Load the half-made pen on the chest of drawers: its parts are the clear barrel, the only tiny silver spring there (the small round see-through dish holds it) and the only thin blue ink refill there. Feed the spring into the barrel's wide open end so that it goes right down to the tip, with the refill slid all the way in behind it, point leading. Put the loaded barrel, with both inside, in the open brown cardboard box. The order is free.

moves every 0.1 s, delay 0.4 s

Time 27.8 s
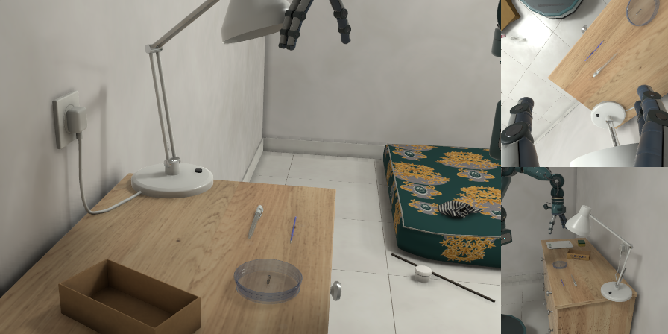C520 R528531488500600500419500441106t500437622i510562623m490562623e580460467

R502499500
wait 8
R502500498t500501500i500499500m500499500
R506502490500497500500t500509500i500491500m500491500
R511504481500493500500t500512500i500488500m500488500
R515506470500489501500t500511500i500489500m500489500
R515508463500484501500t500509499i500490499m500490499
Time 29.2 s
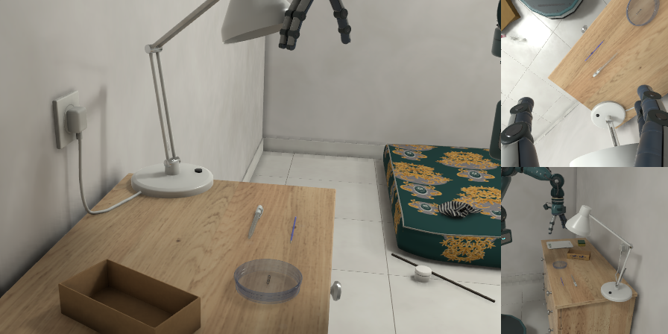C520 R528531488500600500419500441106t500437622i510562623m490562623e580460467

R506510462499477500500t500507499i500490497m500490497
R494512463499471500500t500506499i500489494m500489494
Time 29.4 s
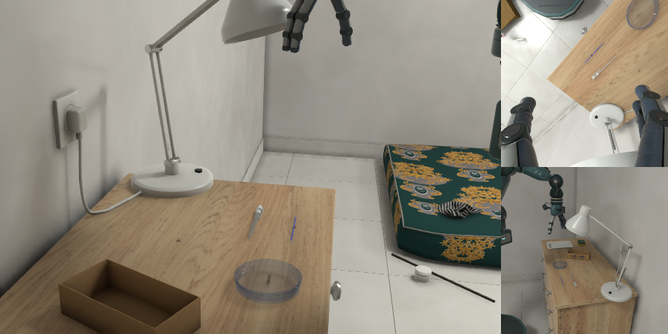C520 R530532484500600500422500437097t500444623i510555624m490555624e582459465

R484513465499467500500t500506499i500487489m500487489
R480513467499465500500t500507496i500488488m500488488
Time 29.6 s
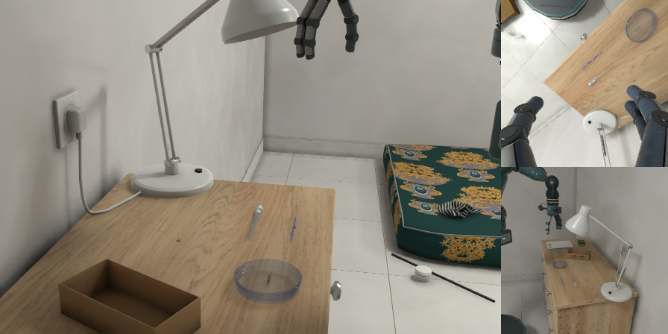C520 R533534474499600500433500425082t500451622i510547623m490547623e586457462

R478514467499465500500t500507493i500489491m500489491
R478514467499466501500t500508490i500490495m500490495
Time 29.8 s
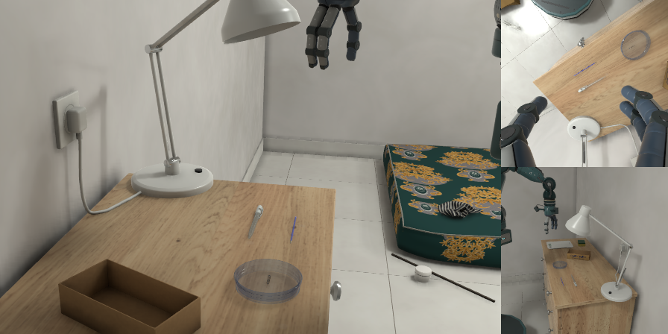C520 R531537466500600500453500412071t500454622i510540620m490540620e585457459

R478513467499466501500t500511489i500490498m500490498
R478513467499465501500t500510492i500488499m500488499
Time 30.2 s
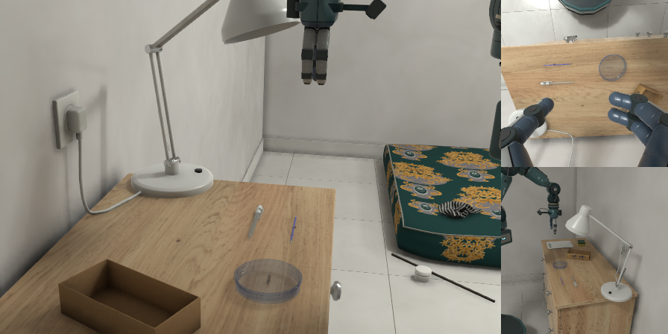C520 R521543452500600498503498400048t500464614i510526609m490526609e574461455

R483511474500473501500t500505500i500495500m500495500
R488508480499479501500t500510500i500496500m500496500
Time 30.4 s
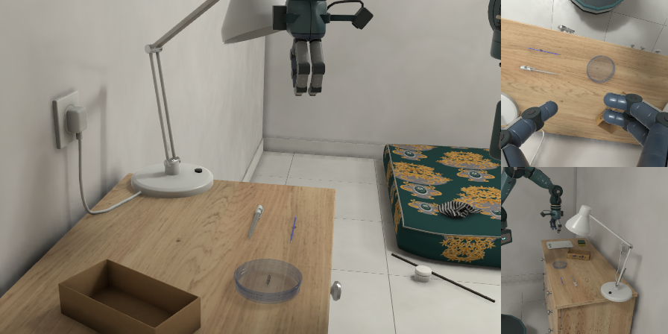C520 R517546446501600498523498403038t500470609i510522609m490522609e569463452

R494503490499488501500t500510500i500499500m500499500
R499500497t500506498i500495498m500495498
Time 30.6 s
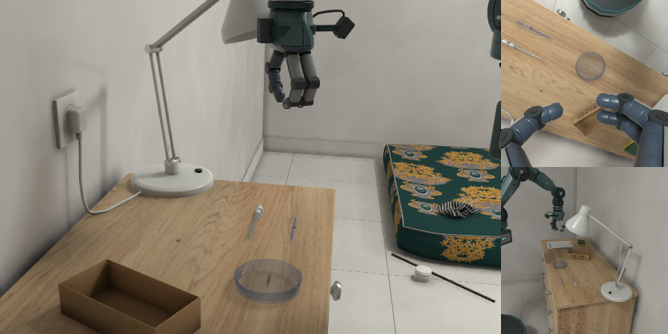C520 R511549438502600499552498414026t500474608i510514609m490514609e563467448

Rt500502500i500499500m500499500
Rt500504500
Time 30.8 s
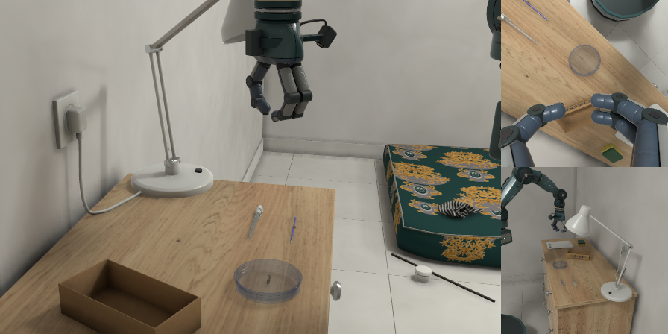C520 R509551435502600498561497421022t500476608i510513609m490513609e560470445

Rt500505501
Rt500505500
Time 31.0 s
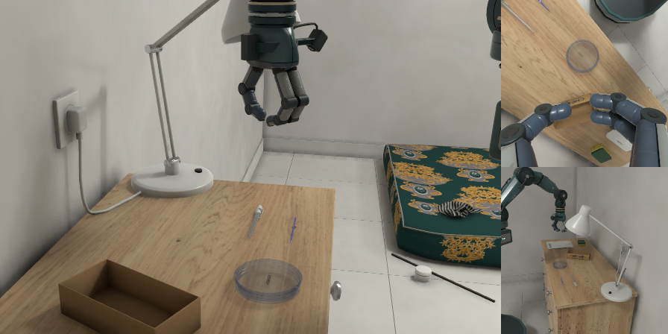C520 R508551434502600498564497423015t500482608i510511609m490511609e559470445

R502499500t500507496i500495497m500495497
R503498500t500502500i500501500m500501500
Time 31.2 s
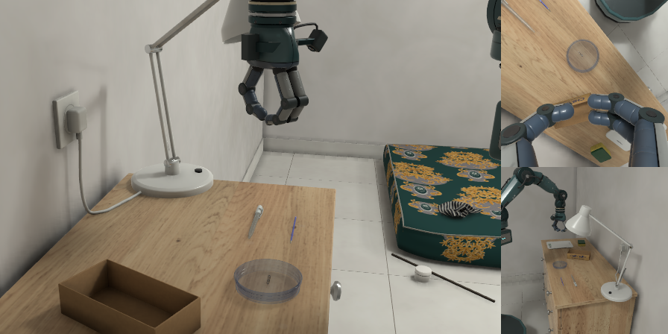C520 R508551434501600498564498423013t500483608i510510609m490510609e559470445

Ri500501500m500501500
hold
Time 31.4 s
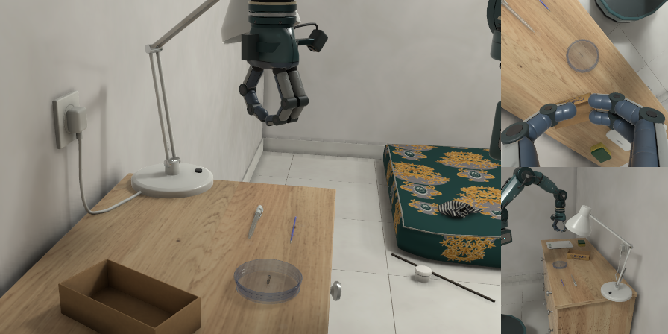C520 R508551434501600498564498423009t500487608i510511609m490511609e559470445

Ri500501501m500501501
hold
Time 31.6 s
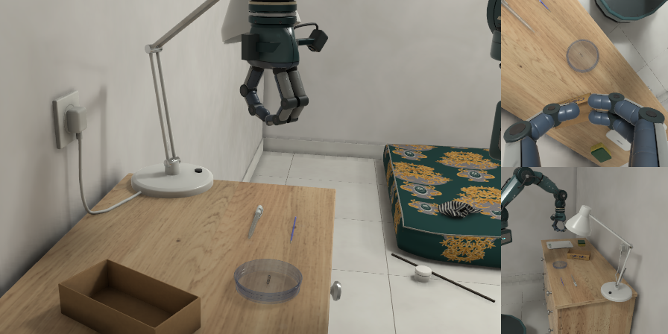C520 R508551434501600498564498423005t500490607i510509608m490509608e560470445

R502501499
R502504499e498506497
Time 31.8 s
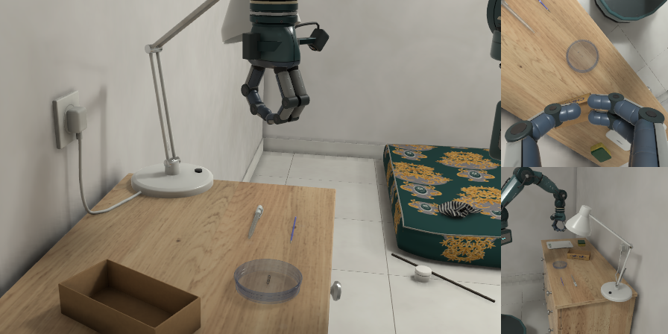C520 R508551434501600498564498423008t500489608i510511609m490511609e560470445

R501509500e498511497
R501514500e498517499
R501518500e498520499
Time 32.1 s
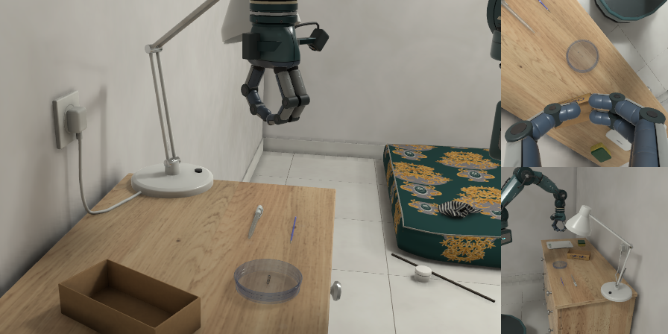C520 R509551434501600498564497423008t500489608i510511609m490511609e560470445

R502523501e497523499
R502525500e497524499
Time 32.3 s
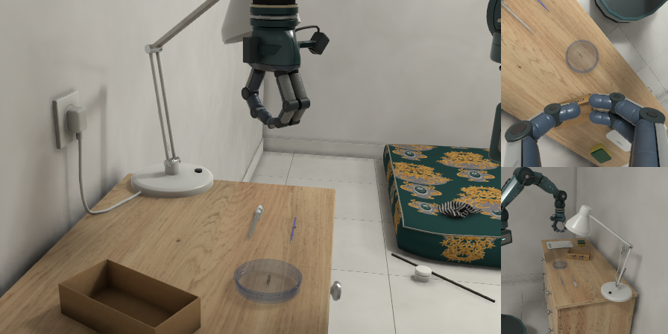C520 R509553434501600498564497423008t500489608i510511609m490511609e560472445

R501524500e497524499
R501521500e498523499
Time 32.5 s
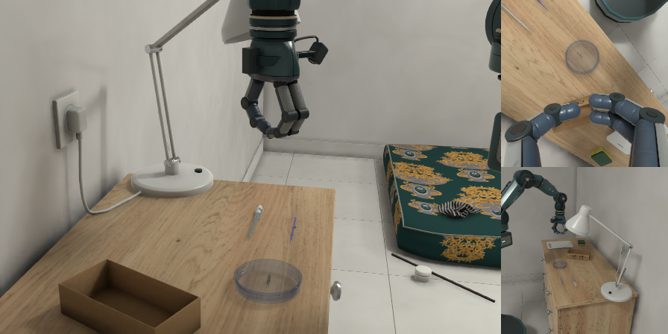C520 R508557434501600498564497423008t500489608i510511609m490511609e559476445

R501519500e498522499
R502518500e499521499
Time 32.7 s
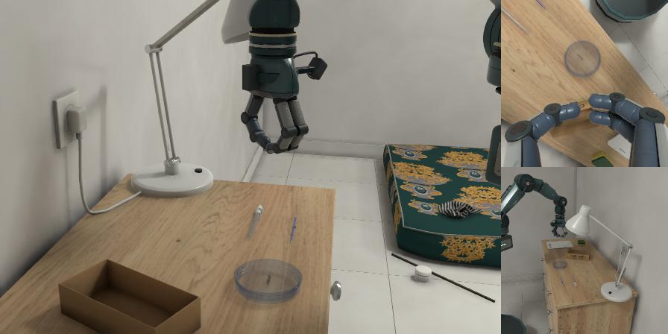C520 R509563434501600498564497423008t500489608i510511609m490511609e559481445

R502519500e499522499
R501520500e498523499
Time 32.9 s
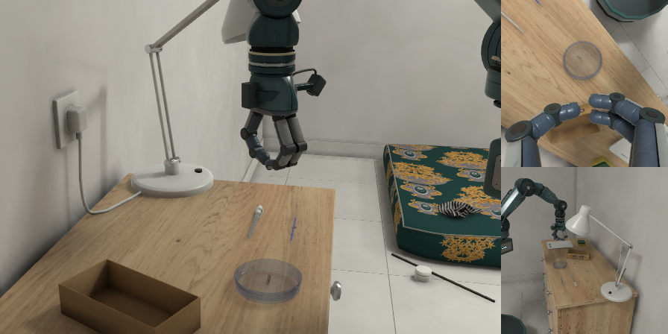C520 R508569434501600498564497423008t500489608i510511609m490511609e559486445

R501521500e498523499
R502521500e498523499
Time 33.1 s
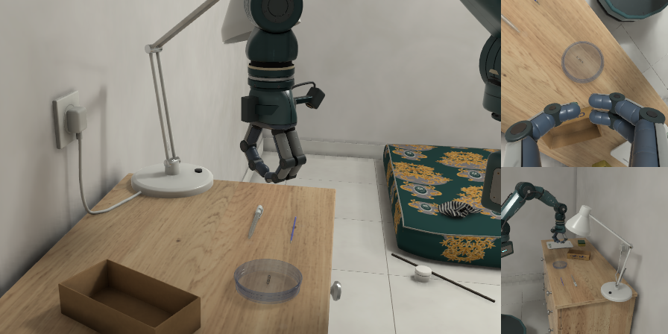C520 R508573434501600498564498423008t500489608i510511609m490511609e559490445

R502521500e498523499
R501521500e498522499
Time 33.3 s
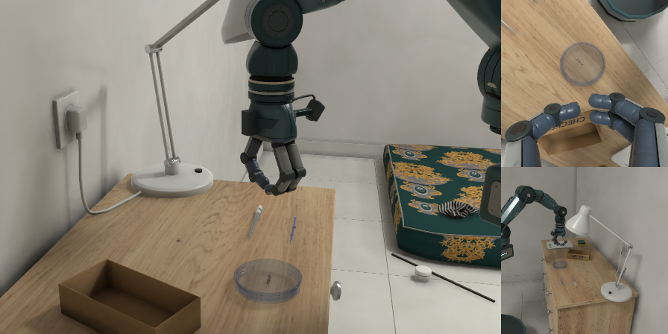C520 R508577434501600498564498423008t500489608i510511609m490511609e559495445

R501519500e498521498
R501518500e499521499
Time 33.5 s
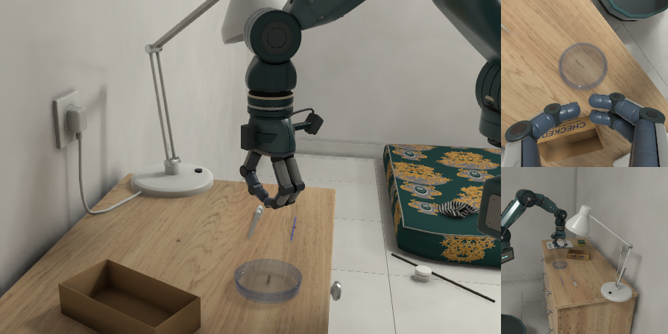C520 R509582434501600498564497423008t500489608i510511609m490511609e559500445

R502519499e499522499
R502520500e498522499
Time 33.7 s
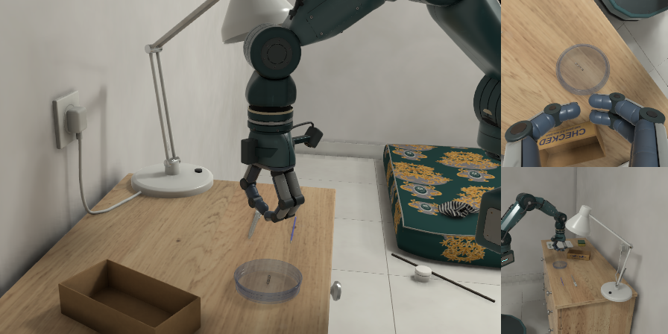C520 R508587434501600498564498423008t500489608i510511609m490511609e559504445

R501519500e498522499
R501519500e498522499
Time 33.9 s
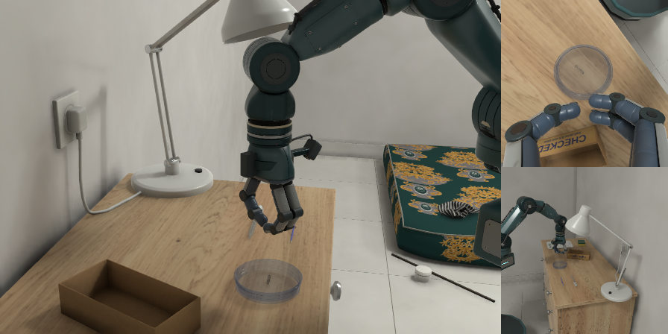C520 R508592434501600498564498423008t500489608i510511609m490511609e559508445

R501519500e498522499
R501517500e499521499
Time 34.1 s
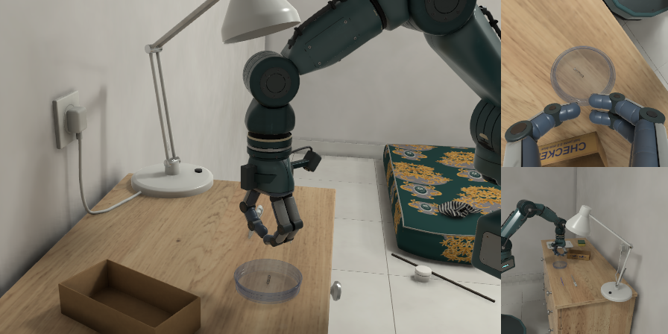C520 R509597434501600498564498423008t500489608i510511609m490511609e559513445

R501512500e500519499
R501507500e500512499
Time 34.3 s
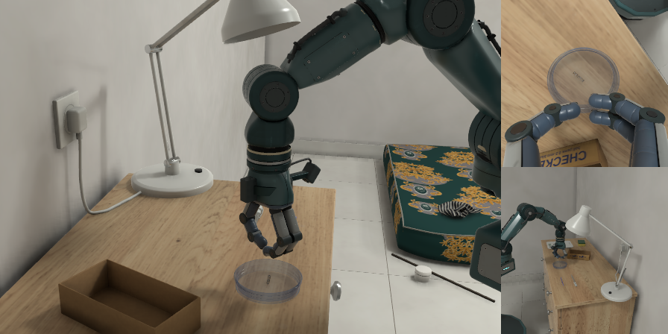C520 R509601434502600498564497423008t500489608i510511609m490511609e559518445

hold
hold
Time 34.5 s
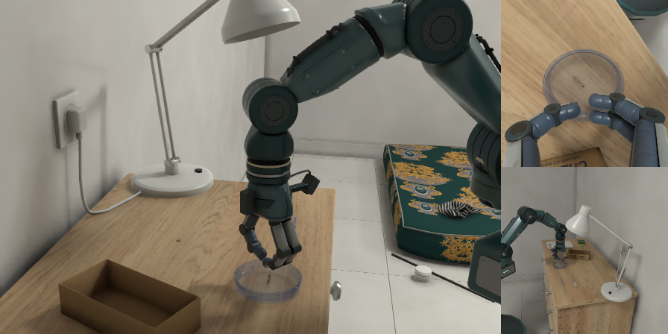C520 R508604434502600498564497423008t500489608i510511609m490511609e559522445

hold
hold
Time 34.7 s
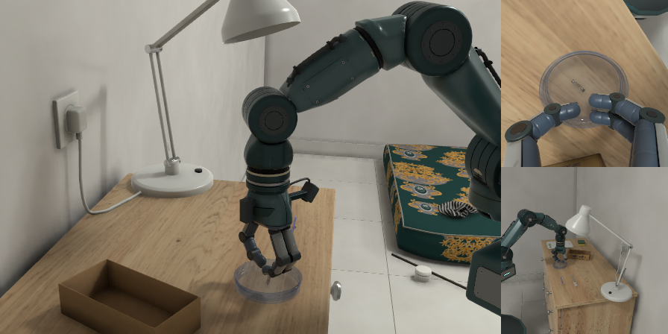C520 R508606434501600498564498423008t500489608i510511609m490511609e560525445

R502504500
R502509500
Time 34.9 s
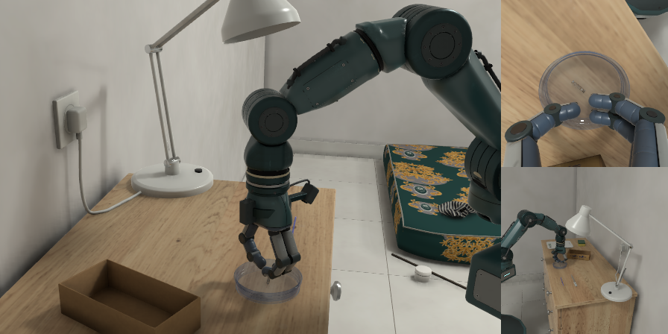C520 R508606434501600498564498423008t500489608i510511609m490511609e560525445

R501510500
R501510501
R501510501
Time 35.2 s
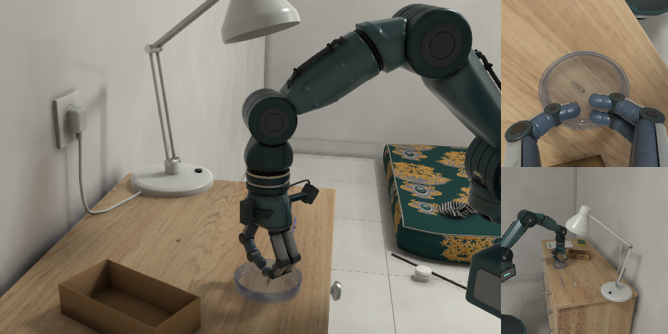C520 R509606434501600498564498423008t500489608i510511609m490511609e559525445

R501508500500501500500
R501504500
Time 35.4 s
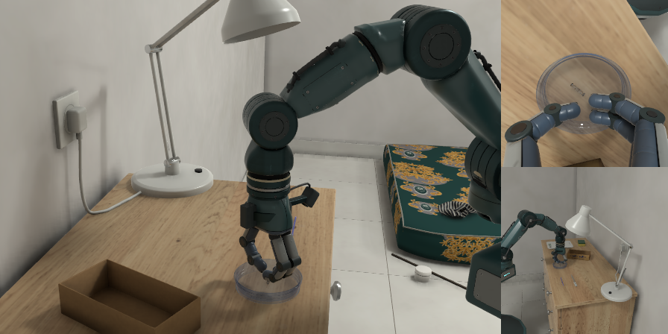C520 R509608434501600498564498423008t500489608i510511609m490511609e559526444

R501502500
hold
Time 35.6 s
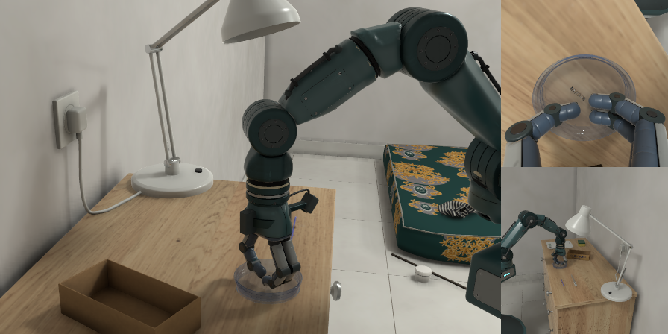C520 R508611434501600498564498423008t500489608i510511609m490511609e558526445

Rt500499501
hold
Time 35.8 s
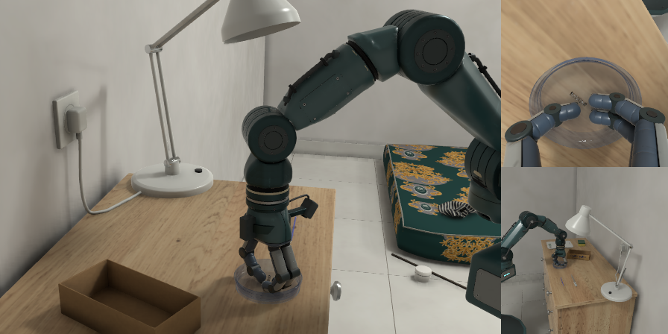C520 R509612434502600498563497422007t500489608i510511609m490511609e557527444

hold
Rt500503501i500496500m500496500
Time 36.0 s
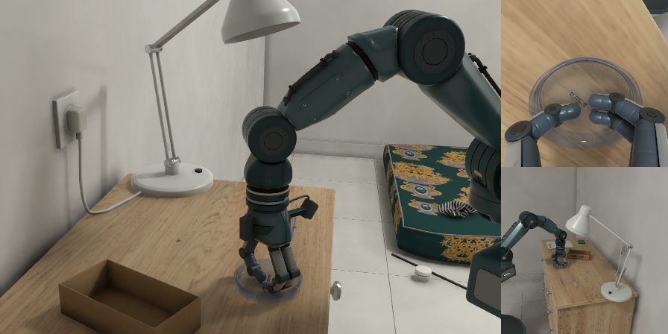C520 R509612434501600498563497422007t500489607i510511609m490511609e557527444

Rt500504501i500495500m500495500
hold
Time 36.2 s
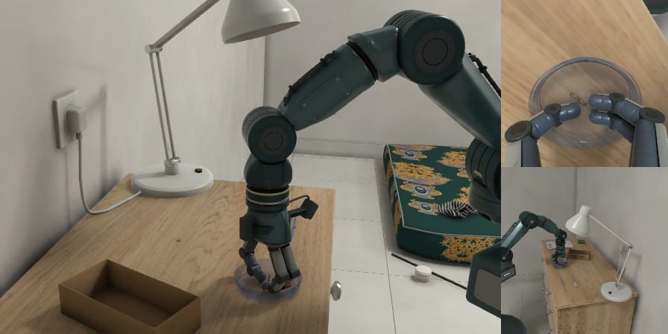C520 R508612434501600498563497422007t500489607i510511609m490511609e557527444

Rt500503501i500496501m500496501
Rt500503501i500496501m500496501
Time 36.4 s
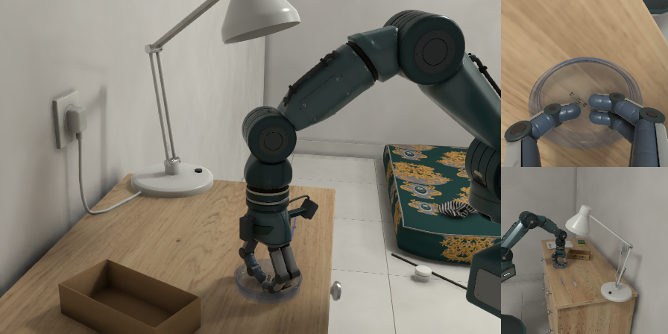C520 R509612434501600498563497422007t500489607i510510609m490511609e557527444

Rt500503501i500499501
Rt500499500i500500499m500501500
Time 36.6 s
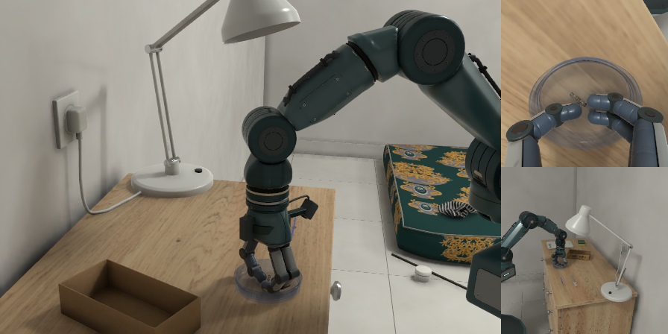C520 R508612434501600498563497422001t500492607i510507608m490507608e557527444

Rt500501498i500498498m500500499
hold
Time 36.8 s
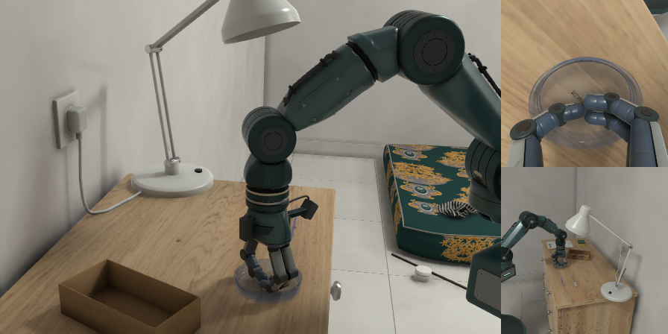C520 R508612434501600498563497422000t500494607i510505609m490505609e557527444

Rt500502499i500497499m500499500
Ri500497500
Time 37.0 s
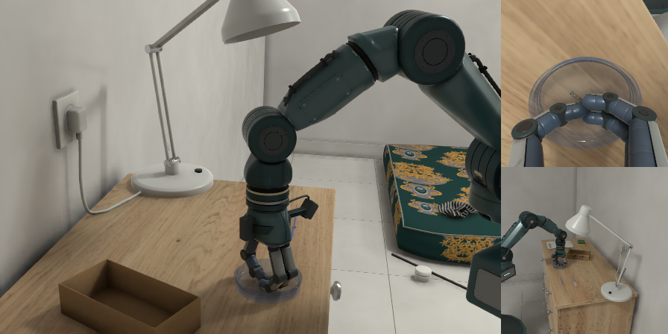C520 R508612434501600498563498422000t500494608i510505609m490503609e557527444

hold
hold
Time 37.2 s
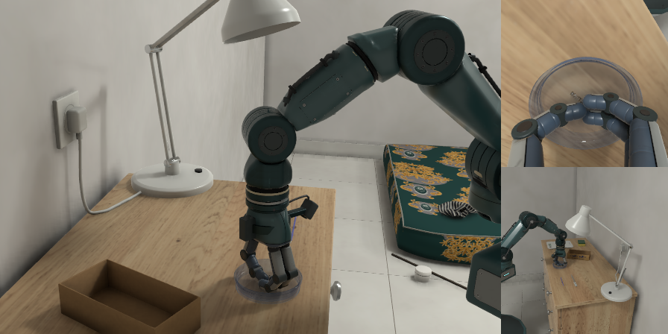C520 R508612434502600498563497422000t500494607i510505608m490504608e557527444

R501493500
R501485500
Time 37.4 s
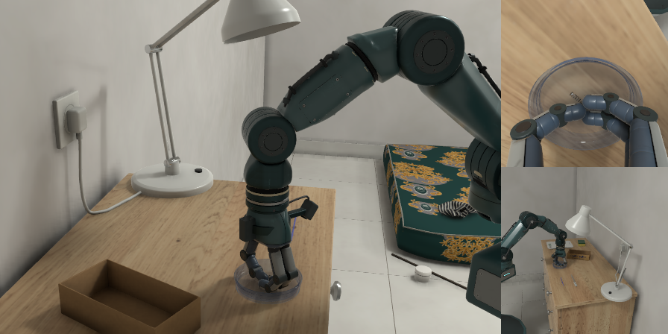C520 R508612434502600498563497422000t500494607i510505608m490503608e557527444

R501482502500501500500
R501484506500505500500
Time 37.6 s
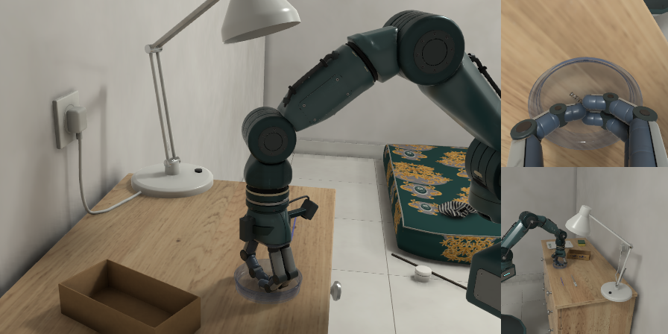C520 R509612434502600498563497422000t500494607i510505608m490503608e557527444

R501490515500518500500
R501496525500531500500
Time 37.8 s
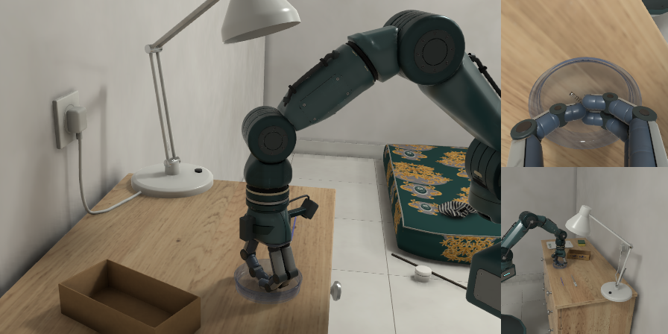C520 R508610434502600498563497422000t500494607i510505609m490503608e558526445

R501500535500541500500
R502502540500548500500
